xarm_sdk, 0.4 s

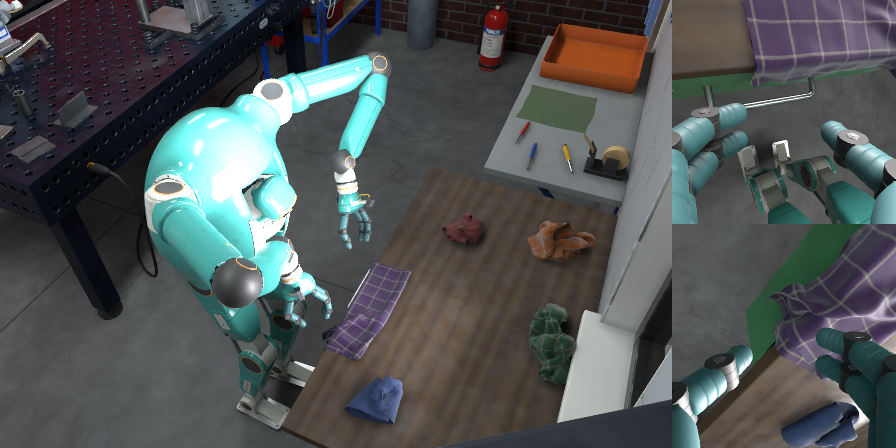R 320 -156 848, 33 -1 -94, 69 68 24, 47, tips 0 -33 146, 12 31 146, -12 32 147. L 311 145 845, 33 -40 -86, -24 -91 33, 56, tips 0 37 146, 12 -36 147, -12 -36 147. Base. Camera 806 -933 2078, -33 63 -70, 91 42 -4
right.set_servo_cartesian([319.6, -155.9, 848.1, 165.8, 13.5, 131.2])
right.set_gripper_position(319)
right.move_thumb(0.0, -32.8, 145.6)
right.move_index(11.5, 31.5, 146.5)
right.move_middle(-11.5, 31.6, 146.7)
left.set_servo_cartesian([310.7, 144.5, 845.2, 158.7, -23.3, -6.1])
left.set_gripper_position(374)
left.move_thumb(0.0, 36.9, 145.9)
left.move_index(11.5, -35.7, 147.0)
left.move_middle(-11.5, -35.7, 146.9)
base.move(0.0, 0.0, 0.0)

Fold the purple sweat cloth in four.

right.set_servo_cartesian([318.5, -154.1, 843.0, 165.3, 17.2, 136.6])
right.set_gripper_position(320)
right.move_thumb(0.0, -33.0, 145.6)
right.move_index(11.5, 31.7, 146.5)
right.move_middle(-11.5, 31.8, 146.7)
left.set_servo_cartesian([312.2, 143.9, 837.8, 163.7, -33.1, -21.1])
left.set_gripper_position(377)
left.move_thumb(0.0, 37.2, 145.9)
left.move_index(11.5, -36.0, 147.0)
left.move_middle(-11.5, -36.0, 146.9)
base.move(-0.1, 0.0, 0.0)
